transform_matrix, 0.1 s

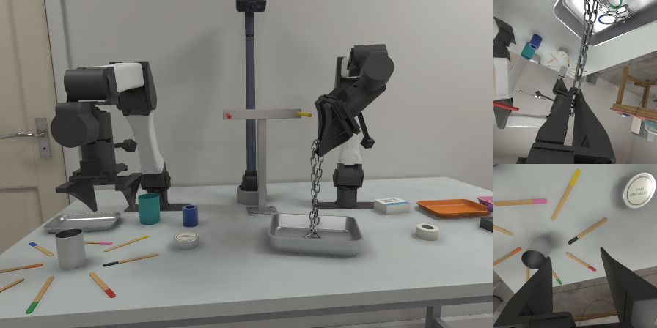R 400 -292 921, -1 2 -100, -5 100 2, 75. L 315 157 1016, 16 -76 -63, 93 34 -17, 9. Camera 1043 -10 1131, -98 -1 -19, 0 100 -1
right matrix: -0.999 -0.048 -0.005 0.400 -0.048 0.999 0.018 -0.292 0.004 0.018 -1.000 0.921; gripper: 0.075
left matrix: -0.341 0.926 0.159 0.315 0.561 0.336 -0.756 0.157 -0.754 -0.169 -0.635 1.016; gripper: 0.009

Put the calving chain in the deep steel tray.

right matrix: -0.999 -0.049 -0.005 0.400 -0.049 0.999 0.018 -0.292 0.004 0.018 -1.000 0.921
left matrix: -0.333 0.933 0.137 0.313 0.618 0.326 -0.716 0.161 -0.712 -0.154 -0.685 0.982; gripper: 0.000
